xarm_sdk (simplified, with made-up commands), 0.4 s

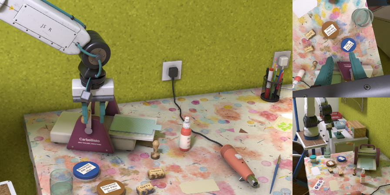R 295 -496 260, 12 -6 -99, 32 95 -2, 34. Camera -838 -72 945, 79 -41 -45, -44 -90 5
arm.set_servo_cartesian([295.2, -495.8, 260.2, -178.8, 7.8, 161.2])
arm.set_gripper_position(263)

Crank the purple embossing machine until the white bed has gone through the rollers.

arm.set_servo_cartesian([395.8, -518.8, 242.7, -179.4, 11.8, 152.1])
